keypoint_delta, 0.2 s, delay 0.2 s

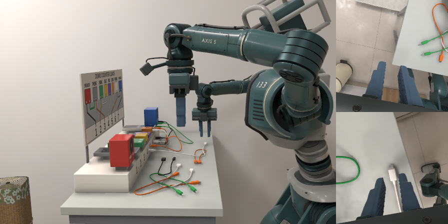R 163 340 1616, 3 99 16, 98 0 -20, 23. L 29 150 883, 0 100 0, 9 0 100, 22. Base. Camera 392, 0 14 99, 100 3 0

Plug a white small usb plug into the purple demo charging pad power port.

R498535495503498509502499505 L500500500 B500500500
